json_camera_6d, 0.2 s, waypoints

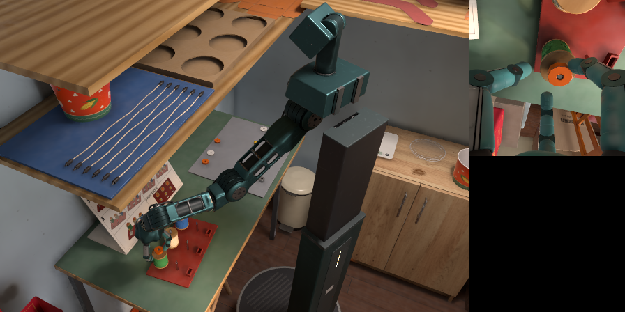R -288 336 1487, 0 75 66, 77 42 -48, 50, tips 0 -31 152, 34 20 154, -26 15 152. Base. Camera 2223, 1 -75 -66
{"arm": {"position": [-0.288, 0.336, 1.487], "rotation": [0.635, -0.510, 0.580, 0.773, 0.421, -0.475], "gripper": 0.050, "thumb": [0.000, -0.031, 0.152], "index": [0.034, 0.020, 0.154], "middle": [-0.026, 0.015, 0.152]}, "base": [0.000, 0.000, 0.000]}

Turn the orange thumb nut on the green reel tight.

{"arm": {"position": [-0.264, 0.345, 1.477], "rotation": [0.637, -0.503, 0.584, 0.771, 0.426, -0.474], "gripper": 0.045, "thumb": [0.000, -0.032, 0.152], "index": [0.025, 0.015, 0.152], "middle": [-0.026, 0.016, 0.152]}, "base": [0.000, 0.000, 0.001]}
